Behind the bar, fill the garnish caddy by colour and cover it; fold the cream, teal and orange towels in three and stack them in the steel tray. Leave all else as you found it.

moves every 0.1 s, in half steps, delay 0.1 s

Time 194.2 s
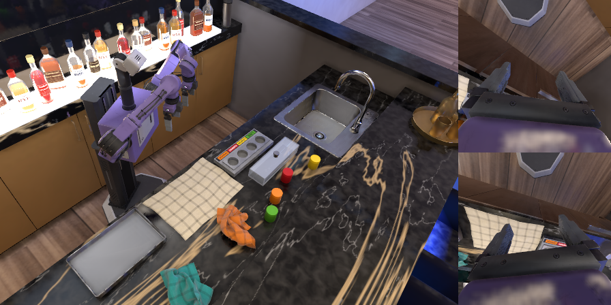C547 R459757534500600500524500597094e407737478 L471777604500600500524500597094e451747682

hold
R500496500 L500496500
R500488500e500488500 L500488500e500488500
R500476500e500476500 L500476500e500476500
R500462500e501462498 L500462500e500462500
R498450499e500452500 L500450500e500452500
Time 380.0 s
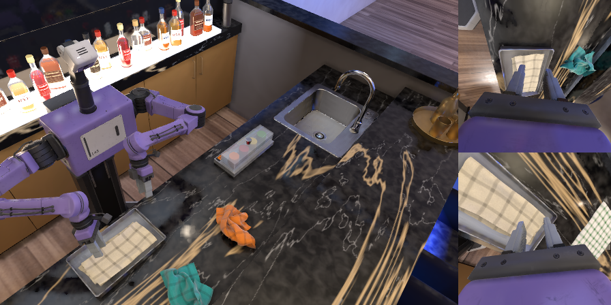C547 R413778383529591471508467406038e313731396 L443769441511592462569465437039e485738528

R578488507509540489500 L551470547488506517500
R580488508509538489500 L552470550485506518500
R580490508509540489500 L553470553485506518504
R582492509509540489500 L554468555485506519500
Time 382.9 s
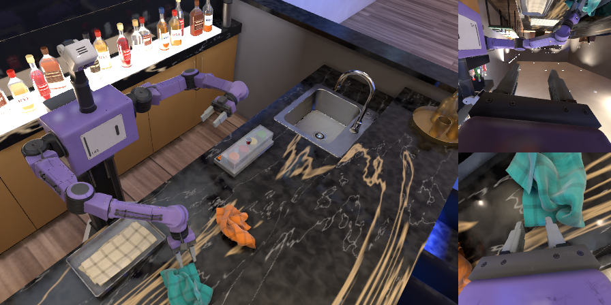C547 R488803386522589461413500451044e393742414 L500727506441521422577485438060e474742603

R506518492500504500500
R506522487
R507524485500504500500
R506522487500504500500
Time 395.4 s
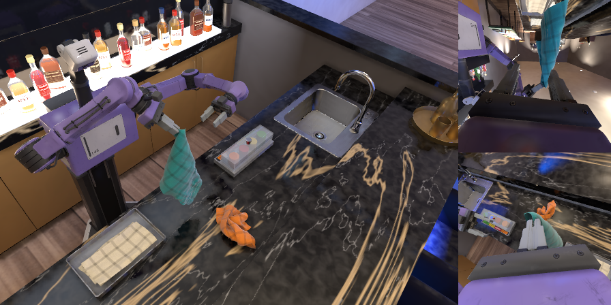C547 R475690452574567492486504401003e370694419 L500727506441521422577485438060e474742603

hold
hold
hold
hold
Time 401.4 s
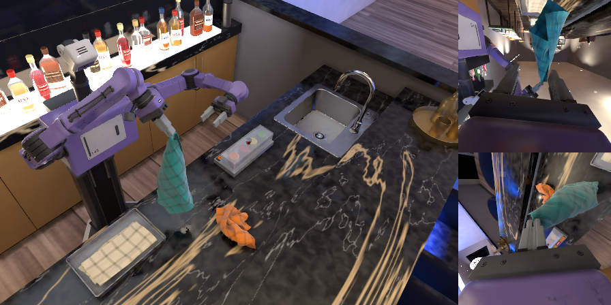C547 R471690448560577477423563510002e373690427 L500727506441521422577485438060e474742603

hold
hold
hold
hold
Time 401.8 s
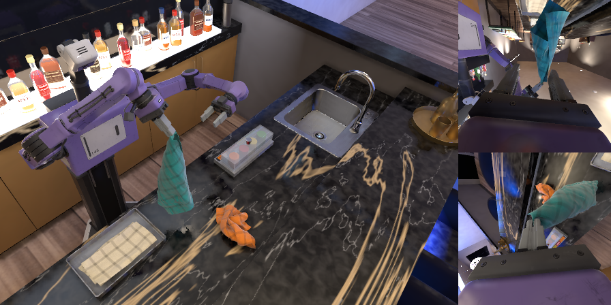C547 R471690448560577477423563510002e373690427 L500727506441521422577485438060e474742603

hold
hold
hold
hold
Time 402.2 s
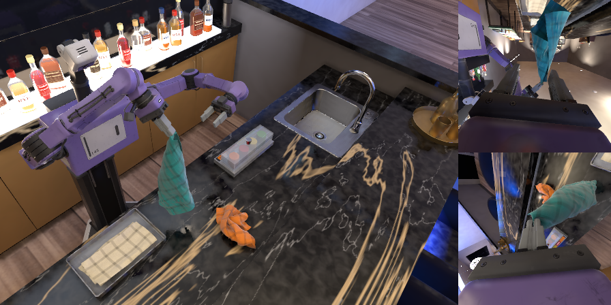C547 R471690448560577477423563510002e373690427 L500727506441521422577485438060e474742603

hold
hold
hold
hold
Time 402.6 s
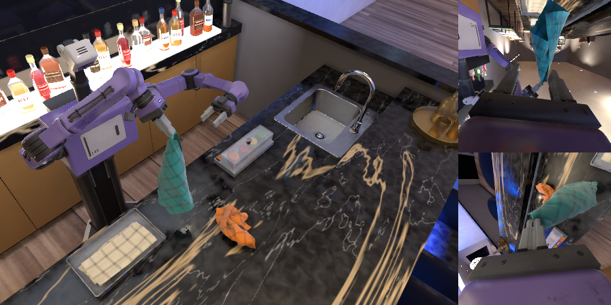C547 R471690448560577477423563510002e373690427 L500727506441521422577485438060e474742603

hold
hold
hold
hold
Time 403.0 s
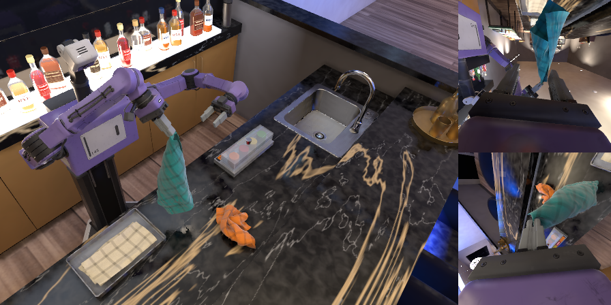C547 R471690448560577477423563510002e373690427 L500727506441521422577485438060e474742603

hold
hold
hold
hold
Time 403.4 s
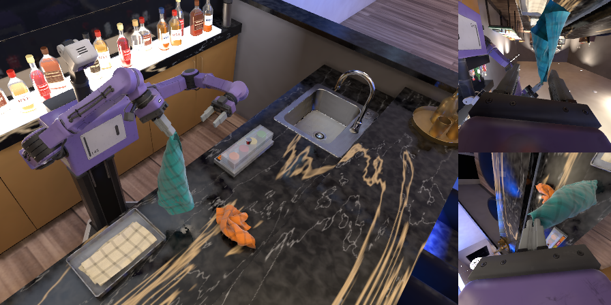C547 R471690448560577477423563510002e373690427 L500727506441521422577485438060e474742603

hold
hold
hold
hold
hold
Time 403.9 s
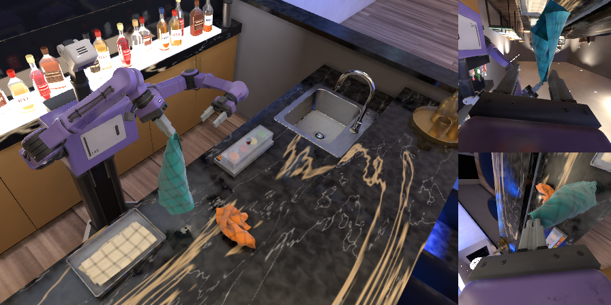C547 R471690448560577477423563510002e373690427 L500727506441521422577485438060e474742603

hold
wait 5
R500498500497496501500
R500498500493490501500
R502498501488482503500
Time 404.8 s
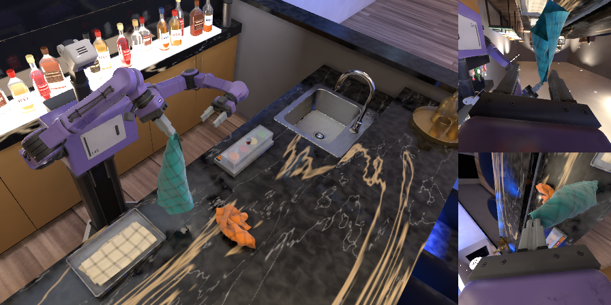C547 R471690448560577478423563508002e373690427 L500727506441521422577485438060e474742603

R502500501483476503500
R501500503482472505500
R501500503480472504500
R501500503480472504500
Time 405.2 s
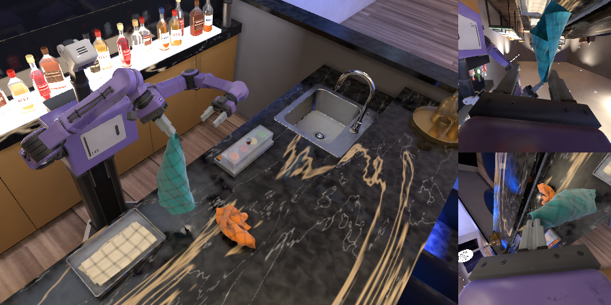C547 R471690448562576479421561490002e373690427 L500727506441521422577485438060e474742603

R501498503480472504500
R501498503480472504500
R501498503480472504500
R501500503479472502500
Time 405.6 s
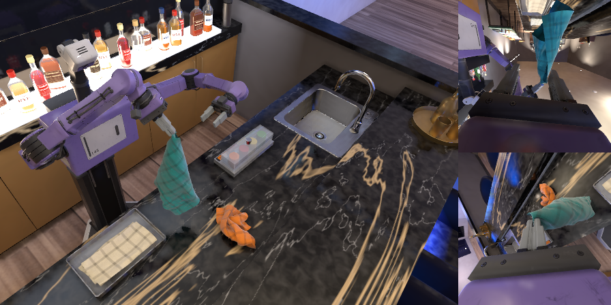C547 R472690449563575480423557471002e372690426 L500727506441521422577485438060e474742603

R502500501479472502500
R502500501481472502500
R502500501483476503500
R501498503486480502500
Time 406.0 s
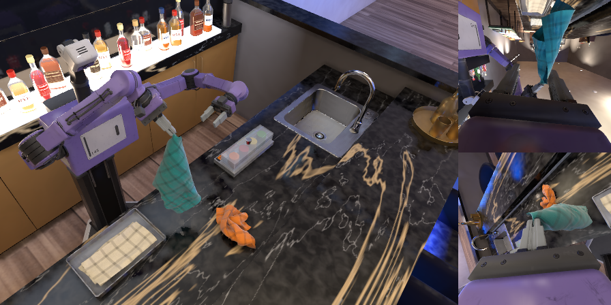C547 R472690449565574482428552453002e372691425 L500727506441521422577485438060e474742603

R501498503488486501500
hold
hold
hold
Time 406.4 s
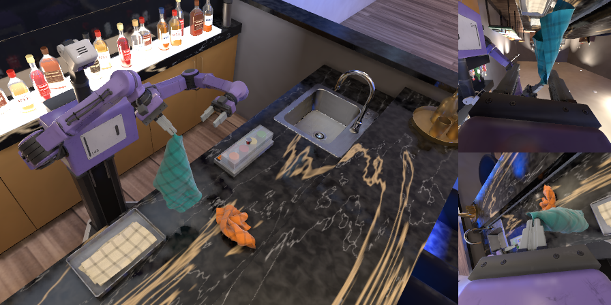C547 R472689449566573483431549446002e372691425 L500727506441521422577485438060e474742603

hold
hold
hold
hold
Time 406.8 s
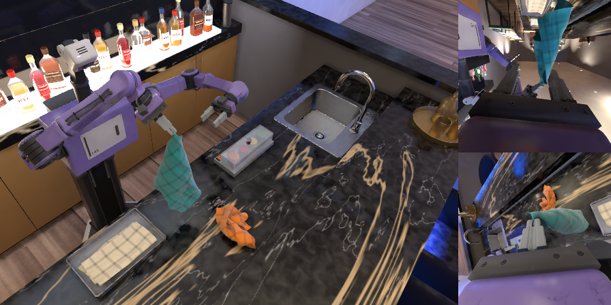C547 R472690449566573483431549446002e372691425 L500727506441521422577485438060e474742603

hold
hold
hold
hold
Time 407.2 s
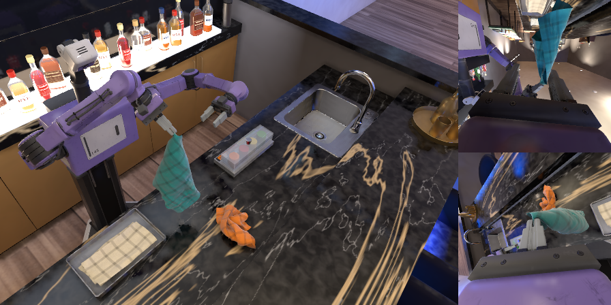C547 R472690449566573483431549446002e372691425 L500727506441521422577485438060e474742603

hold
hold
hold
hold
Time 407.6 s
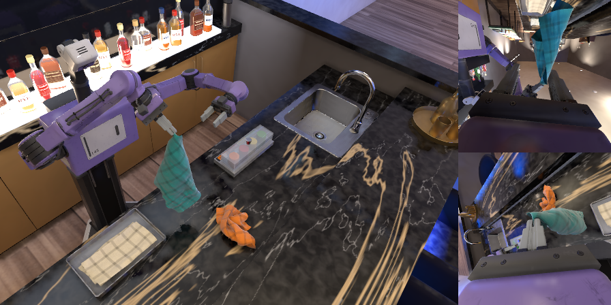C547 R472690449566573483431549446002e372691425 L500727506441521422577485438060e474742603

hold
hold
hold
hold
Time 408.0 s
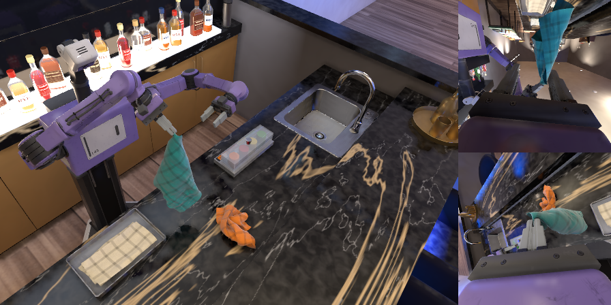C547 R472690449566573483431549446002e372691425 L500727506441521422577485438060e474742603

hold
hold
hold
hold
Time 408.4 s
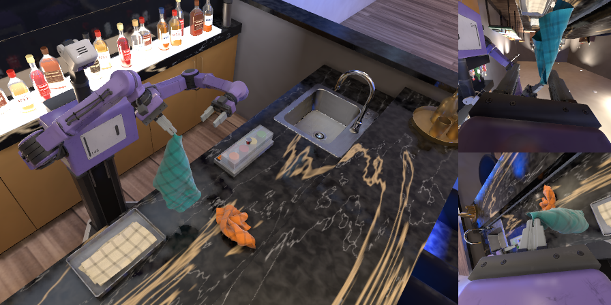C547 R472690449566573483431549446002e372691425 L500727506441521422577485438060e474742603

hold
hold
hold
hold
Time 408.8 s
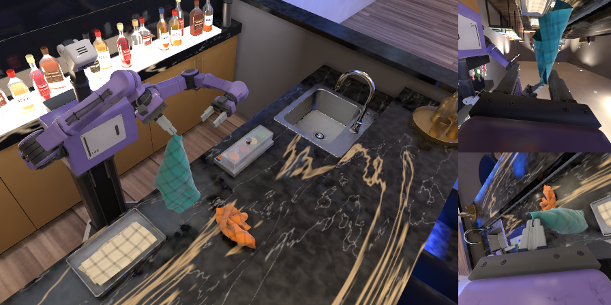C547 R472690449566573483431549446002e372691425 L500727506441521422577485438060e474742603

hold
hold
hold
hold
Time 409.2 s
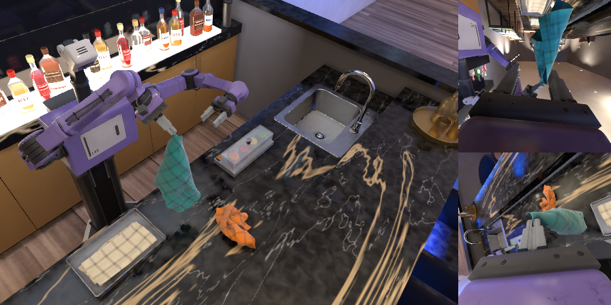C547 R472690449566573483431549446002e372691425 L500727506441521422577485438060e474742603

hold
hold
hold
hold
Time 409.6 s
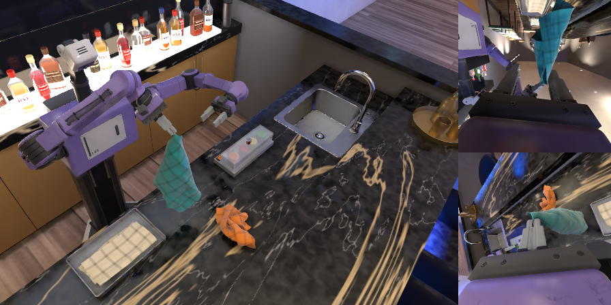C547 R472690449566573483431549446002e372691425 L500727506441521422577485438060e474742603

hold
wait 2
R498494499 L495510498503498497500
R500488500501502498500 L490524493505498494497
R500480500502502496500 L481542489512496488500
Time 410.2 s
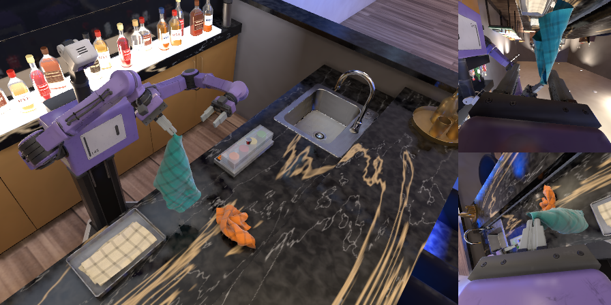C547 R472689449566573483431549446002e372691425 L500727506441521422577485438060e474742603

R500476500502504495500 L475554487514494484500
R500472500502504495500 L474560486517492481500
R498470499502504495500 L472562485517492481496
R500470500502504495500 L471562487517492481500
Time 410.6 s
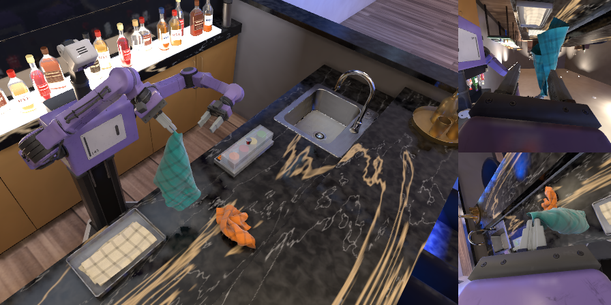C547 R472686449567572482431551448002e372690426 L496735503446531422578484439057e472741606

R500470500502504495500 L474562486517492481500
R500472500502504495500 L475558487515492482500
R500474500502504495500 L477552487514494484497
R500480500 L482540492512494488500
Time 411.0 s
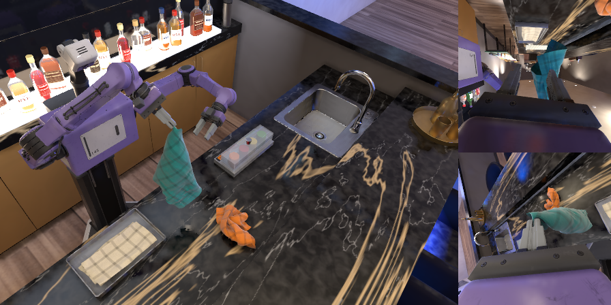C547 R472681449568571482431554451002e372688428 L492745501453544423579481441053e469740609

R500486500502502496500 L485530493509496491500
R500492500
R500496500 L496508498
hold
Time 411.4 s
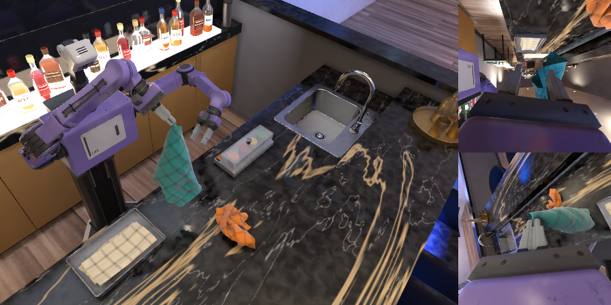C547 R472678449570569481432556453002e372688429 L489751500458551425579480442050e467740610

hold
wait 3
R500500500504504500500 L501500492499498502500
R500500500507508499500 L505502485498494504497
R500500500514514498500 L507502475497490507500
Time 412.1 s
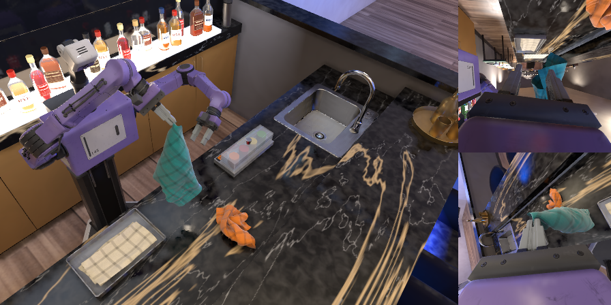C547 R472678449570569482432556453002e372688430 L489752500458551425579480442050e467740610

R501500498518516495500 L510504467496488509500
R499500497520518494500 L510504463493486510500
R499500497520520494500 L511504461493486510500
R498500499520520494500 L510504463493486510500
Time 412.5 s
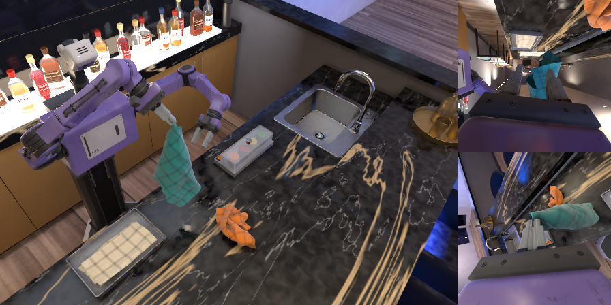C547 R473678449570570482429561464002e372688429 L490752495461547421583482448047e469741609

R499498502520520494500 L510502463492486512496
R499498502520520494500 L512504464492486512500
R500498500520522494500 L512504464492486512500
R500500500520522496500 L513504462492488512500
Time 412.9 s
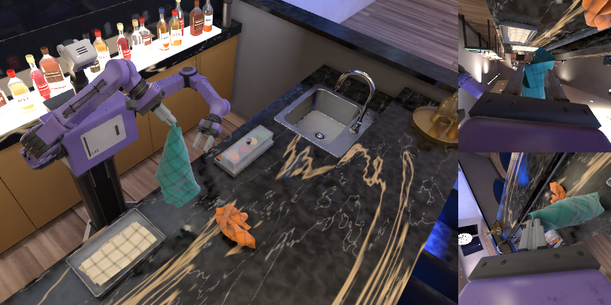C547 R472678449570569482428568482002e372688429 L493753488465541416589486456043e472742606

R500500500520520496500 L510502463492488512500
R498500499520518496500 L511502466492490512500
R498500499518518495500 L510502469493490510497
R498498499515514496500 L507502475494492508500
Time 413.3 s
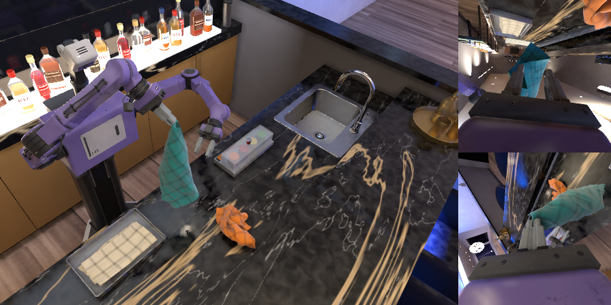C547 R473678449569570482429570497002e373688429 L494753482467535412592490462043e473743604

R500500500511510496500 L504502482495494506500
R500500500505506498500 L502502490
R500500500
hold
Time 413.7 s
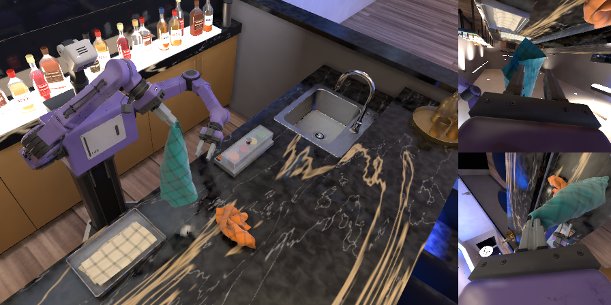C547 R473678449570569482430572507002e373689429 L496754479469531410594493466040e475744603

hold
hold
hold
hold
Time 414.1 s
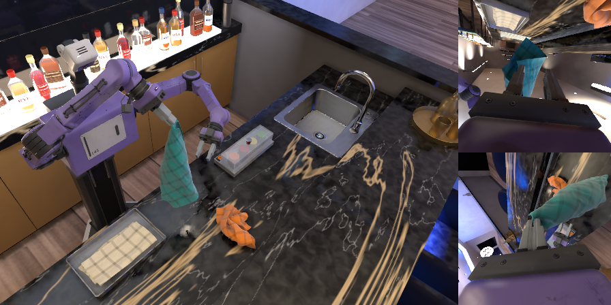C547 R473678449569569481430571507002e373689429 L496754479469531410594493466040e475744603

hold
hold
hold
hold
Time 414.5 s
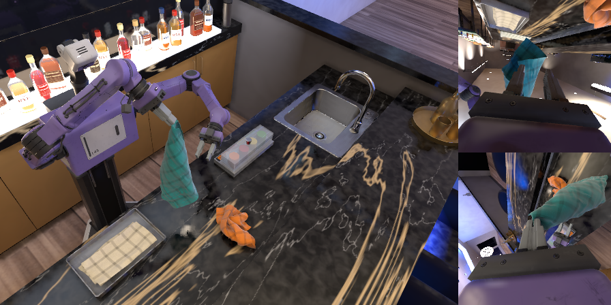C547 R473678449569569481430571507002e373689429 L496754479469531410594493466040e475744603

hold
hold
hold
hold
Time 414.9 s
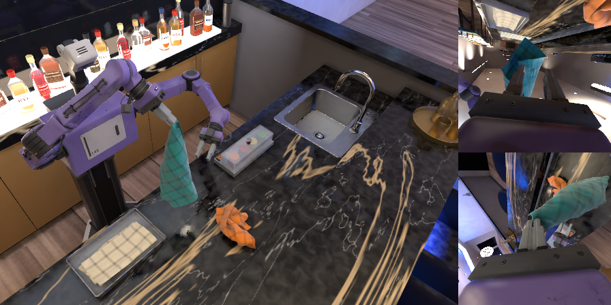C547 R473678449569569481430571507002e373689429 L496754479469531410594493466040e475744603

hold
hold
hold
hold
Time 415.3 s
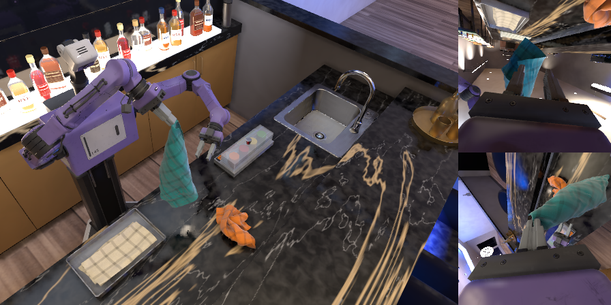C547 R473678449569569481430571507002e373689429 L496754479469531410594493466040e475744603

hold
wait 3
R500500500502504501500 L496498498500496500500
R500500500502510501500 L491498496500494500500
R499500502503518503500 L486498496500490500500
